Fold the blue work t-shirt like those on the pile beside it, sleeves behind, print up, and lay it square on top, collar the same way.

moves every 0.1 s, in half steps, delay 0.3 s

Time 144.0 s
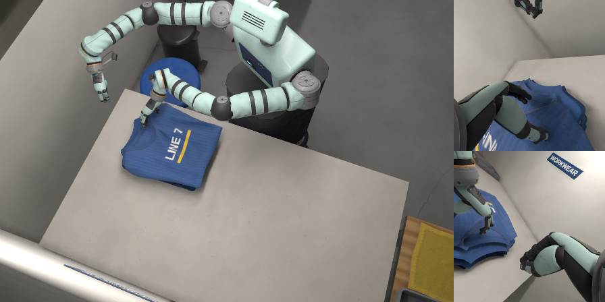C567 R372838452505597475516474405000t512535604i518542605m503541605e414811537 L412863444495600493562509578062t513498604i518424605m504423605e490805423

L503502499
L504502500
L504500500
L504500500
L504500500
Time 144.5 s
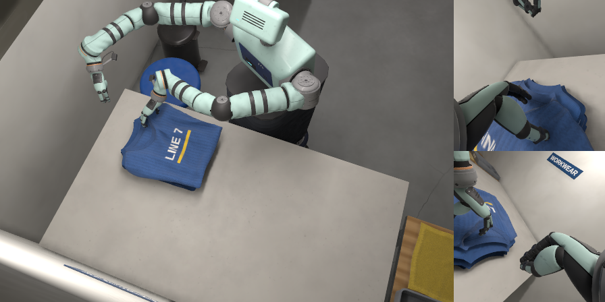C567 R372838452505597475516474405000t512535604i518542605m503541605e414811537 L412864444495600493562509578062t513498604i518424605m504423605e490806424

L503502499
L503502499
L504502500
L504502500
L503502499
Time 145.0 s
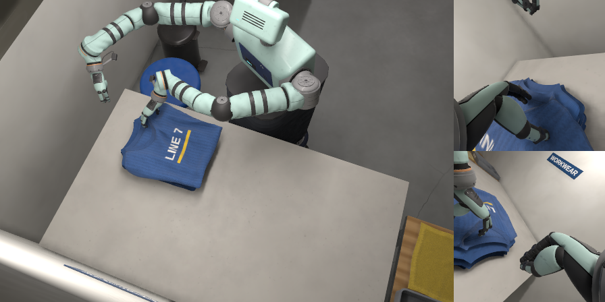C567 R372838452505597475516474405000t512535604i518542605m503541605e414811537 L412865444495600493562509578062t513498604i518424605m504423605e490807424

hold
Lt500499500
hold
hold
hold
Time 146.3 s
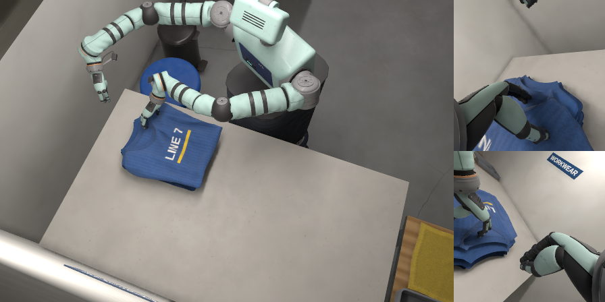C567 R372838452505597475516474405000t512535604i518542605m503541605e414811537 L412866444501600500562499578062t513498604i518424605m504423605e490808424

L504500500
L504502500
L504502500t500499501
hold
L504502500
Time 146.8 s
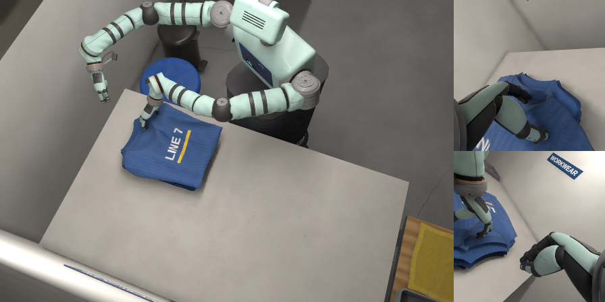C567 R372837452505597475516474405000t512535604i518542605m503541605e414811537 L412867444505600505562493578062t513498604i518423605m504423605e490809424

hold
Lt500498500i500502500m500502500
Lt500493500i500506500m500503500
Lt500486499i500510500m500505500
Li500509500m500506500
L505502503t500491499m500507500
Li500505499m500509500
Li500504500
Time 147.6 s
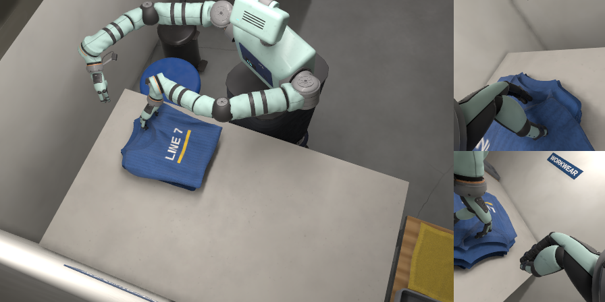C567 R372838452505597475516474405000t512535604i518542605m503541605e414811537 L411867444505600505562493578047t513488605i518431605m504425604e490809424

Lt501500500i500502500
Li500501500m500505501
Li500501500
hold
L504502502502500501500t500501500
L505502503501500503500
L505502503498500504500
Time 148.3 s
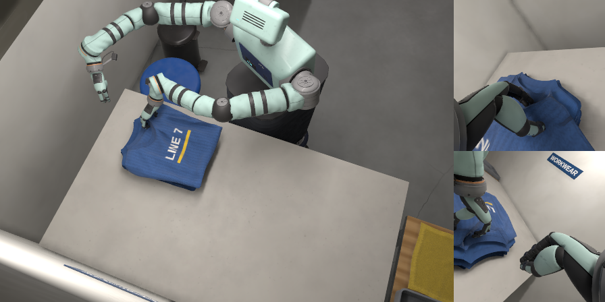C567 R372837452505597475516474405000t512535604i518542605m503541605e414811537 L412867444505600505562493578040t513487604i518436605m504432605e490809424

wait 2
L505504503
Li500499500
Lm500502500
Lt500497500i500502500m500501500
Lt501491499i500506499m500503499
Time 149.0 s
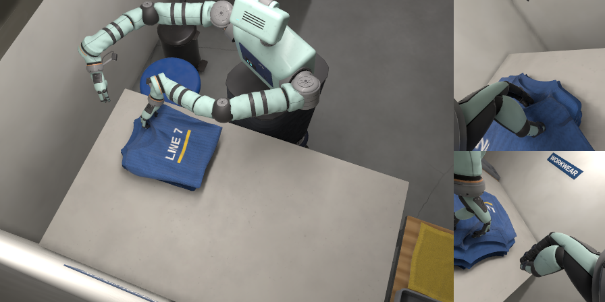C567 R372837452505597475516474405000t512535604i518542605m503541605e414811537 L412867444503600504562495578040t513487604i518436605m504433605e490809424

Lt501485497i500510498m500505499
Lt501483497i500510498m500507499
Lt502478494i500512497m500509499
L503502499i500510498m500508499
L503502499t502484495i499510498m500509499
L503502499t501492498i499506499
L504502500t500498500i500503500m500503500
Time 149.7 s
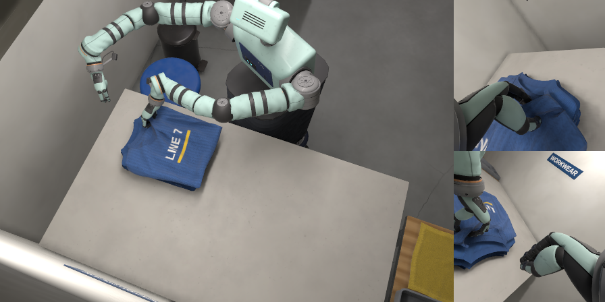C567 R372837452505597475516474405000t512535604i518542605m503541605e414811537 L412867444503600505562494578014t513471601i518449603m504439604e490809424

L504504500t500500501i500502500m500501501
Lt500502501i500500501
Lt500504502m500500501
Li500499500
Lt499506502i500497500m500499501
L504502500t499507503i501497501m500497502
Lt499503502i500501501m500499501
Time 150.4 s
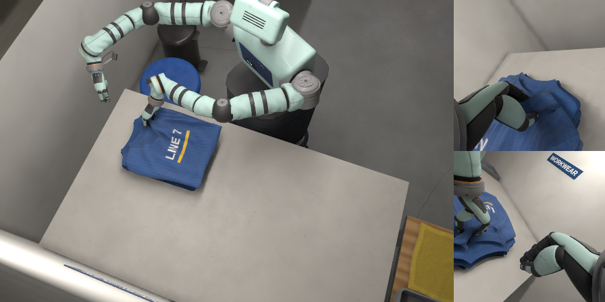C567 R372837452505597475516474405000t512535604i518542605m503541605e414811537 L412867444503600505562494578008t514468602i517450604m504445604e490809424

L504504500t500497500i500505499m500501500
Lt500494498i500508498m500503500
Lt501488496i500511496m500505499
Lt501485493i499512495m500506498
Lt503477489i499517493m500508497
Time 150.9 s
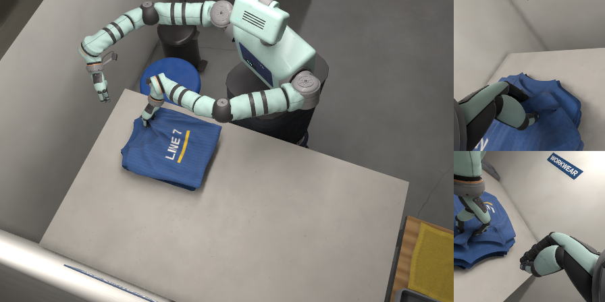C567 R373837452505597475516474405000t512535604i518542605m503541605e414811537 L412867444503600505562494578007t514468602i518450604m504445604e490809424

L503502499t503475487i499519491m500508497
L503502499t503475487
Lt503474486i496519491m500507498
hold
Lt504474486i500521490m500507497
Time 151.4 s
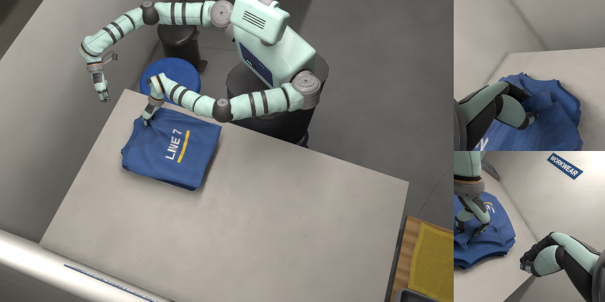C567 R373837452505597475516474405000t512535604i518542605m503541605e414811537 L412867444503600505562494578002t513466602i517451604m504451603e490809424

Lt504473486i498521490
L503504499m501507497
Lt504473485i499522490
Lm501508497
Lt504473485
Lt504472485i499523489
Lm500508496
hold
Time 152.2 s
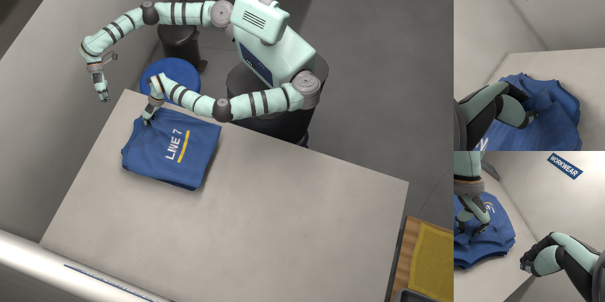C567 R373837452505597475516474405000t512535604i518542605m503541605e414811537 L412867444503600505562494578002t513466603i517452605m503452604e490809424

Lt504471484i499523488m500509496
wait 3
L503496499
L504492497
L504488495499500502500
L504478495496502503500i498524488
L506470496496504503500
L509466495496504503500
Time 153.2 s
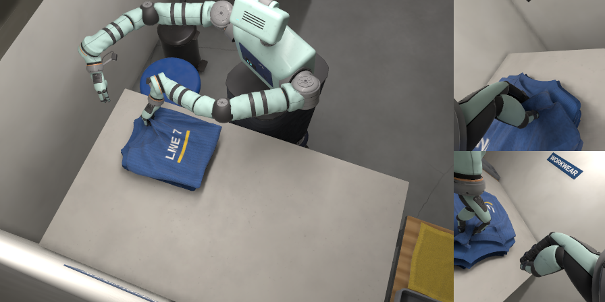C567 R372838452505597475516474405000t512535604i518542605m503541605e414811537 L412866444503600505562494578001t513466603i518452605m503452604e490808423

L510466489496504503500t504470483
L510468487499506502500
L513470486499506502500
L515472483497508501500m501509496
L515474483497508501500
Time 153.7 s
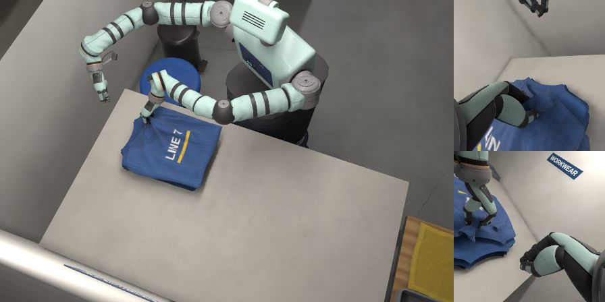C567 R372837452505597475516474405000t512535604i518542605m503541605e414811537 L413858441501600502566498575001t514466603i518452606m503452604e492804418

L515478487499508502500
L512484488500506500500
L509488491500504500500
L506492496
hold
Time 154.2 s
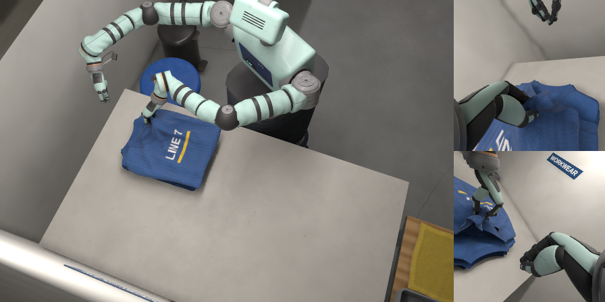C567 R372837452505597475516474405000t512535604i518542605m503541605e414811537 L416853437500600500571500571001t514466603i518452606m504453604e495800411

hold
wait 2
L506492496
L510486494500502500500
L513482491500506500500
L517478488500508500500
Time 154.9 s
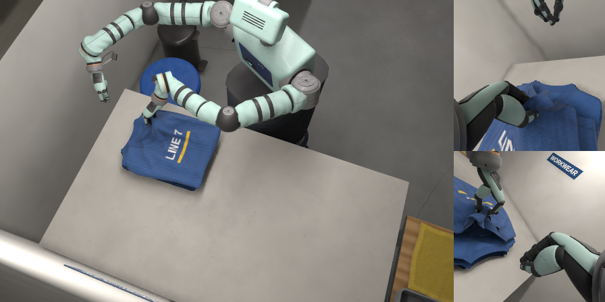C567 R372838452505597475516474405000t512535604i518542605m503541605e414811537 L416852437500600500571500570001t514466603i518452606m504453604e495799409

L521474483498508499500
L524472482498508499500
L525472481500508500500
L525474479500510500500
L527476480501510498500
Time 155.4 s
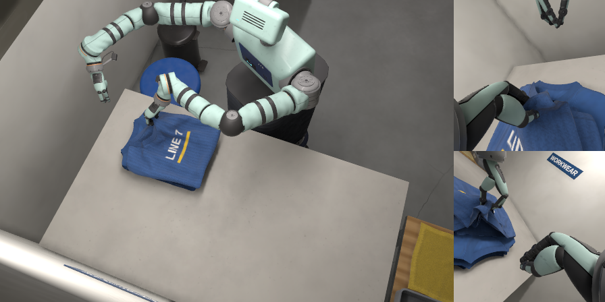C567 R372837452505597475516474405000t512535604i518542605m503541605e414811537 L421846433500600499576501565001t514466603i518452606m504453604e499796403

L527478480501510498500
L528478478500510500500
L528478478500508500500
L530480479500508500500
L531482477500510500500
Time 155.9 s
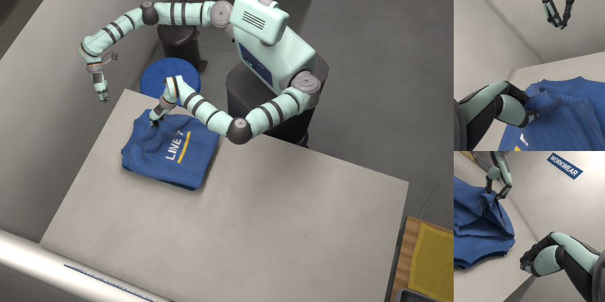C567 R372838452505597475516474405000t512535604i518542605m503541605e414811537 L427841427500600500582500558001t514466603i518452606m504453604e506793394

L527484480500510500500
L524488482501508498500
L519492487
L513492491500502500500
L509494495500502500500
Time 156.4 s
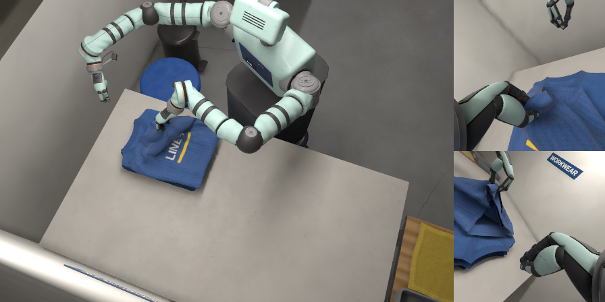C567 R372837452505597475516474405000t512535604i518542605m503541605e414811537 L434837421500600500586500551001t515466603i518452606m504453604e513792386

hold
hold
hold
hold
hold
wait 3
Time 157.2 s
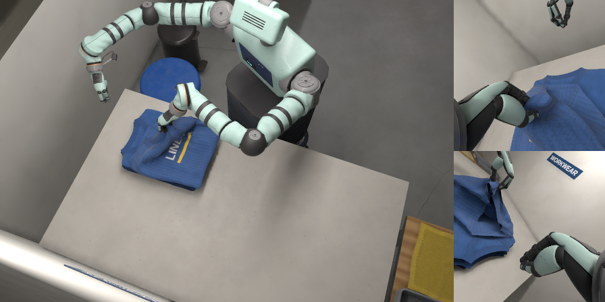C567 R372838452505597475516474405000t512535604i518542605m503541605e414811537 L435836420500600500587500550001t515466603i518452606m504453604e515792385

L498498504
L495498506500498500500
L492500512500496500500
L488502516499496502500
L484504519499494502500
L481506522500494500500
L480506524500492500500
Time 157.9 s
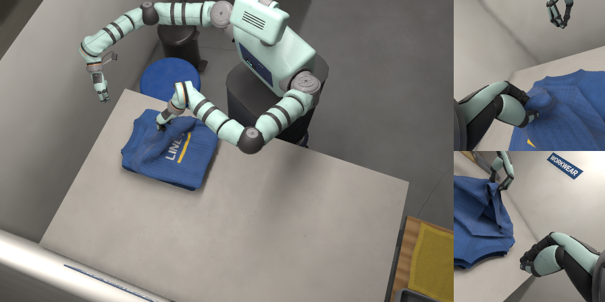C567 R372838452505597475516474405000t512535604i518542605m503541605e414811537 L433837423500600500586500552001t515466603i518452606m504453604e512792387

L481506522499492502500
L483508523499492502500
L483510523502492501500
L483510521502492501500
L485510522499492502500
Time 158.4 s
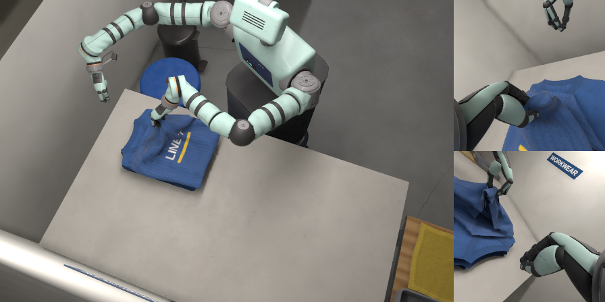C567 R372838452505597475516474405000t512535604i518542605m503541605e414811537 L427840429500600499582500558001t514466603i518452606m504453604e505792395

L485512522499492502500
L484512524500492500500
L484514524500492500500
L487516523499492502500
L488518521499492502500
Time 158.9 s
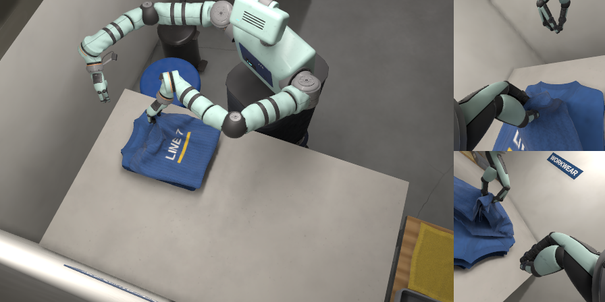C567 R372838452505597475516474405000t512535604i518542605m503541605e414811537 L421844435500600500577500564001t514466603i518452606m504453604e499794403

L486518520500492500500
L487520518502492501500
L487520514502490501500
L487522509500490500500
L487522509500490500500
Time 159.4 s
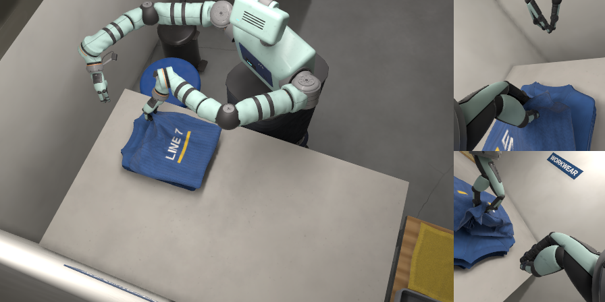C567 R372838452505597475516474405000t512535604i518542605m503541605e414811537 L417850441500600500571500570001t514466603i518452606m504453604e494798412

L487524509503490499500
L490526506504492497500
L492528503503494499500
L493526501503496499500
L495524497503496499500
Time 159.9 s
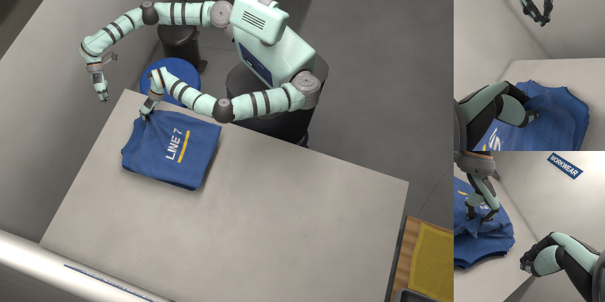C567 R372838452505597475516474405000t512535604i518542605m503541605e414811537 L412857443502600502565497576001t514466603i518452606m504453604e491803421

L496520494
L498514495
L500508496
hold
hold
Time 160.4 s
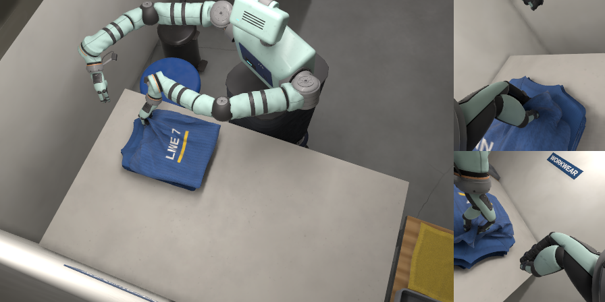C567 R372838452505597475516474405000t512535604i518542605m503541605e414811537 L410864442503600503562495578001t514466603i518452606m504453604e490808425

L504498500
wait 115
L504492500
L505486503
L507480503500498500500
L508476502
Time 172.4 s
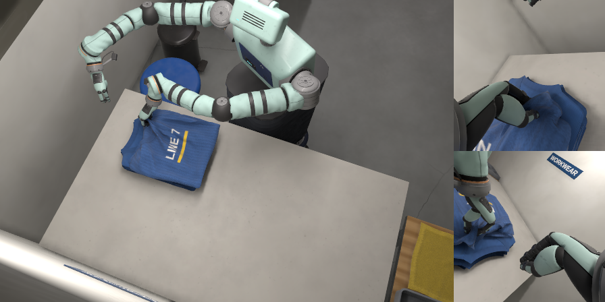C567 R372838452505597475516474405000t512535604i518542605m503541605e414811537 L410865442503600503562496578001t514466603i518452606m504453604e490809424

L510470502
L511466505
L513466506
L514466504499500502500
L513464501496500503500
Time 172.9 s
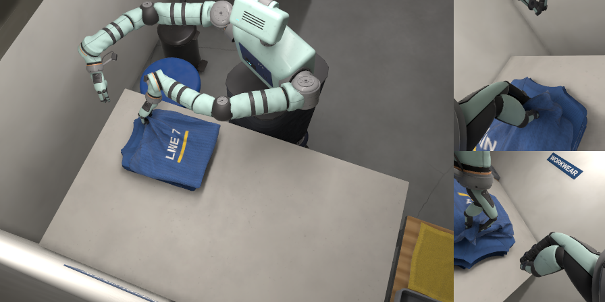C567 R372838452505597475516474405000t512535604i518542605m503541605e414811537 L411859443503600503562496578001t514466603i518452606m504453604e490805423

L513466501e503476499
L512470503
L512474503499500502500
L510480502
L509484500497500501500
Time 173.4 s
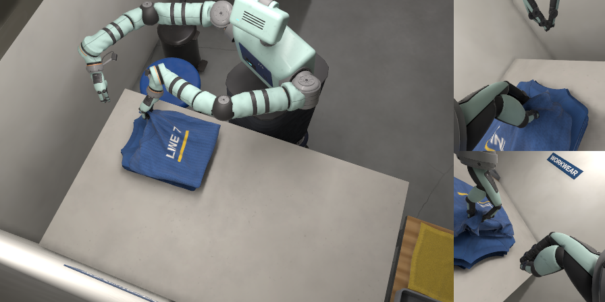C567 R372837452505597475516474405000t512535604i518542605m503541605e414811537 L413851444501600502562498578001t514466603i518452606m504453604e491798421

L507490499
L504494500
hold
hold
hold
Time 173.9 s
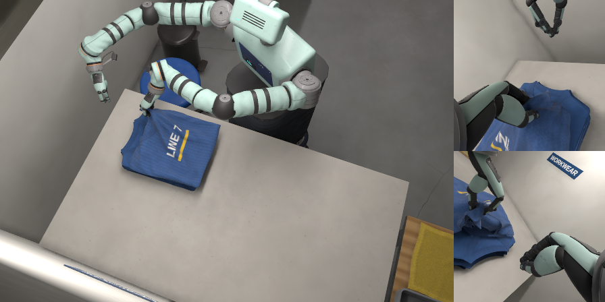C567 R372838452505597475516474405000t512535604i518542605m503541605e414811537 L414848444501600500562499578001t514466603i518452606m504453604e492796420

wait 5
L503500499
L502506496
L498512495
L496516494
L496520494502500501500
L494526493
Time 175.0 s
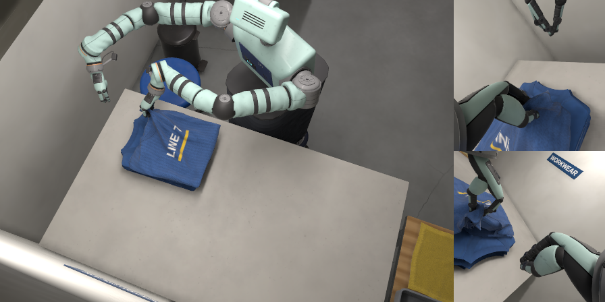C567 R372838452505597475516474405000t512535604i518542605m503541605e414811537 L414850444501600500562499578001t514466603i518452606m504453604e491798421

L495528491
L494528493501500498500
L496528494503500499500
L496526494503500499500
L498524495503500499500
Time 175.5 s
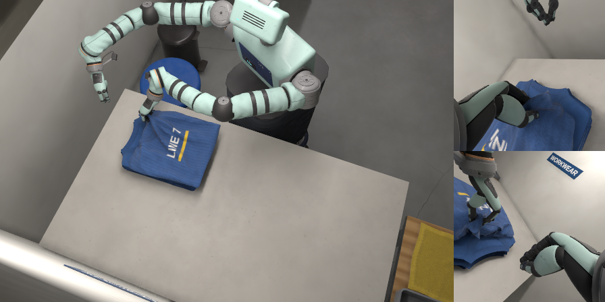C567 R372838452505597475516474405000t512535604i518542605m503541605e414811537 L411857442501600502562498578001t514466603i518452606m504453604e491803422

L498520495503500499500
L499514497503500499500
L501508498
L503504499
hold
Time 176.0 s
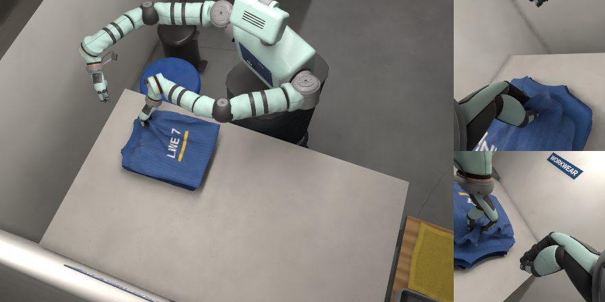C567 R372837452505597475516474405000t512535604i518542605m503541605e414811537 L410864441503600504562495578001t514466603i518452606m504453604e490808423

hold
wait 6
L504500500
hold
L503498499
L503496499t503474487i498521490m500507496
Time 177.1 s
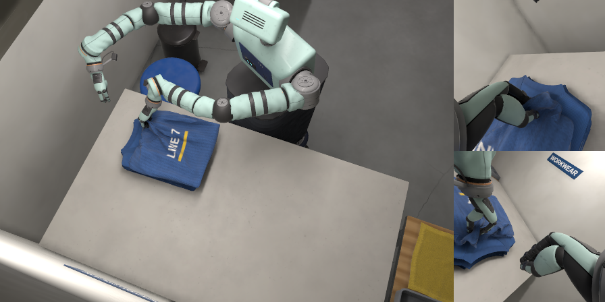C567 R372837452505597475516474405000t512535604i518542605m503541605e414811537 L410865441503600504562495578001t514466603i518452606m504453604e490809423

L504494500t500489496i499509496m500501499
Lt499504500i499498499m499495501
Lt499508501i500495499m499494501
Lt499510501i500495500m499495501
Lt499509501i500495500m500496501
Li500499500m500499500
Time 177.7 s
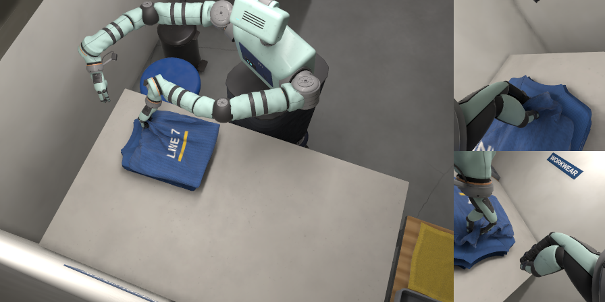C567 R372838452505597475516474405000t512535604i518542605m503541605e414811537 L410865441503600504562495578005t513468603i518451605m504450605e490809423

Lt500505500i500499500m500499500
Lt500508500i500496500m500496500
L504498500
Lt500506500
Li500498500m500498500
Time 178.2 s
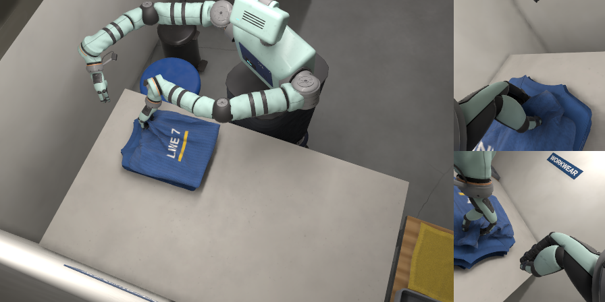C567 R372838452505597475516474405000t512535604i518542605m503541605e414811537 L409865440503600504562495578019t512478604i518446605m503446605e490809423

L504498500t501507500i500495500m500494500
Li500495500
L503498499
L503498499i500498500
L504498500t500506499i500494500m500494500
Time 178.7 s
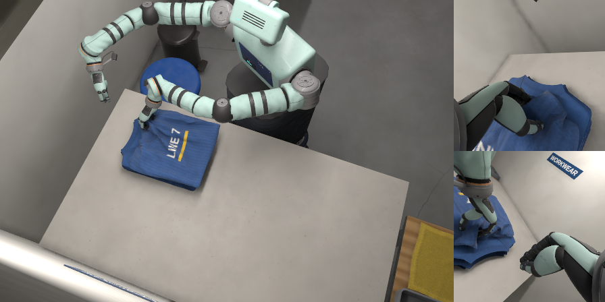C567 R372838452505597475516474405000t512535604i518542605m503541605e414811537 L410865440503600504562495578033t513486604i518440605m503440605e490809423

Li500495500
L504500500
Lt500504500i500498500
L504500500t500506500i500495500m500495500
L504500500
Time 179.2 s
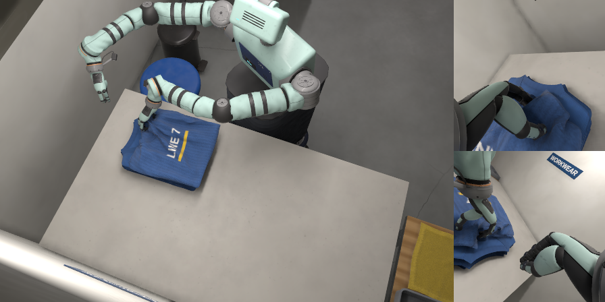C567 R372838452505597475516474405000t512535604i518542605m503541605e414811537 L409866440503600504562495578047t513493604i518433605m503433605e490809424

L504500500t499504500
L504500500
Lt499500501m500498500
hold
Lt500498501m501497500
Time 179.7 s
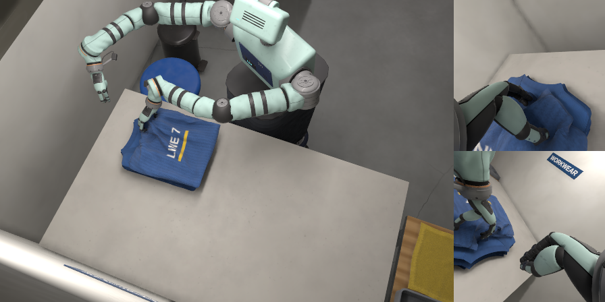C567 R372837452505597475516474405000t512535604i518542605m503541605e414811537 L409867440503600504562495578057t513498604i518428605m503429605e490810424

Li500502500m501500500
Lt501493500i500505500m500502500
L504496500t501488500i500508500m500504500
L504492500t501485499i500509499m500505499
L503484499t500489499m500506499
L503474499t500494499i500505500m500506500
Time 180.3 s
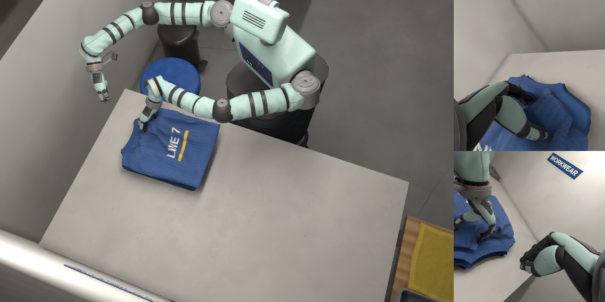C567 R372838452505597475516474405000t512535604i518542605m503541605e414811537 L410867440503600504562495578052t513495605i518431605m504429605e490810424

L504466497499502497500t499504500i500496501m500500501
L504460497501504498500t499511501i500490501m500493501
L504462497500504500500i500489500
L505476498t500507500i500493500m500494500
L504490500500502500500
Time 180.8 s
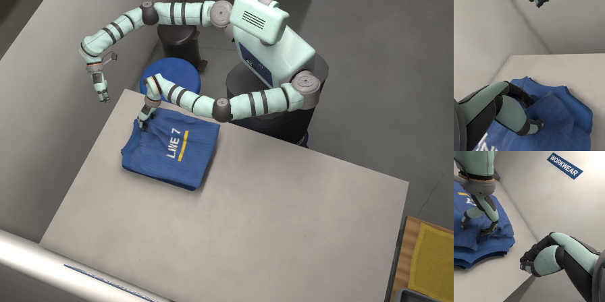C567 R372838452505597475516474405000t512535604i518542605m503541605e414811537 L409861440504600504563494578036t513485604i518436605m504435605e490806423

hold
hold
L505488498500502500500
L506478496500504500500
L506470492499508502500
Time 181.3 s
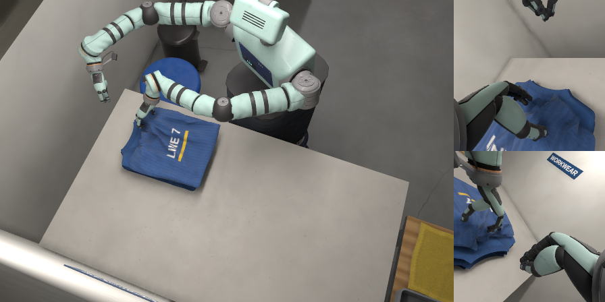C567 R372838452505597475516474405000t512535604i518542605m503541605e414811537 L409857440504600504564494576053t513494604i518427605m504427605e491805422

L505466489499512502500
L507468486502514501500
L508474484502516501500
L507480481499520502500
L505484480497520501500
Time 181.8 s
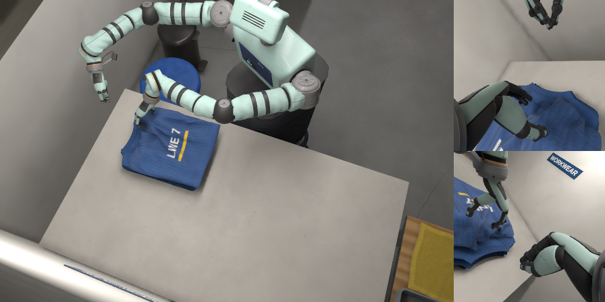C567 R372837452505597475516474405000t512535604i518542605m503541605e414811537 L410851438504600503570495571054t513494604i518427605m504427605e492801417

L506486478499520502500
L506488478500522500500
L505488476500522500500
L506488474499524502500
L506490474498524504500
